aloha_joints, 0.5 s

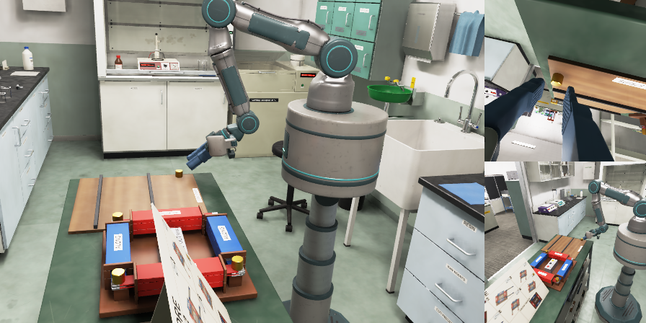R joints -9 67 137 -6 -74 -3, 489 93 944, 74 21 -64, -27 96 0, 37. Torso joints 415. Base. Camera 172 1477 1492, 9 -93 -35, -99 -12 6
[-0.149, 1.166, 2.385, -0.104, -1.283, -0.053, 0.41, 0.415, 0.000, 0.000, 0.000]

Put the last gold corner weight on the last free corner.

[-0.149, 1.168, 2.384, -0.090, -1.284, -0.043, 0.41, 0.415, 0.000, 0.000, 0.000]
